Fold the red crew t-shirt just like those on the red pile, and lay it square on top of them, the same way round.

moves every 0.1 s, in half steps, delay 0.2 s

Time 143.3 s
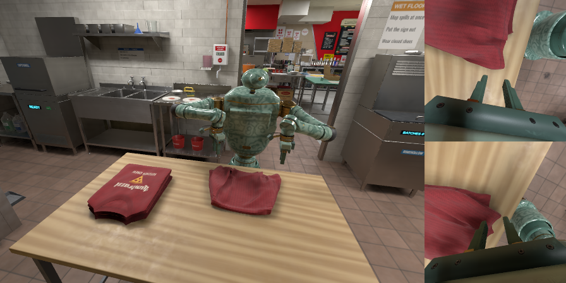C526 R508640494500600500458500591034e449589536 L597640474500600500530500595034e663607496

R518514505500484500500 L489514505500536500500
R519514504500484500500 L491514506500536500500
R519516504500484500500 L492514504500536500500
R515516503501484498500 L492516504500538500500e493510500
R514516505501482498500 L492516504500538500500
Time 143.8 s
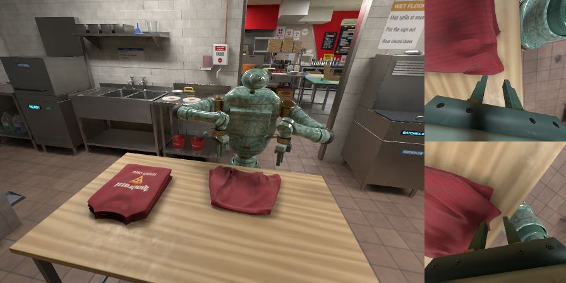C526 R513644495499600500445500584034e451590533 L594644475500600500559500581034e661611495

R514514505498482499500 L492514504500538500500
R513514502498482499500 L494516505500538500500
R511514502500484500500 L495516504500538500500
R511516502500484500500 L495514504500536500500e494510501
R509516501500484500500 L493514503500536500500
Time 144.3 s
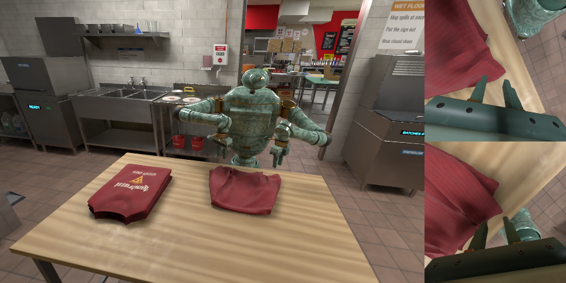C526 R516648495500600500432500574034e453592531 L592648476500600500583500556034e659615496

R506514502500484500500 L496516502500536500500
R506514502500484500500 L498516503500536500500
R506514502500484500500 L499514502500534500500
R503514502500488500500 L499514502500528500500e498508503
R502514501498490499500 L499514502498520499500e501502503
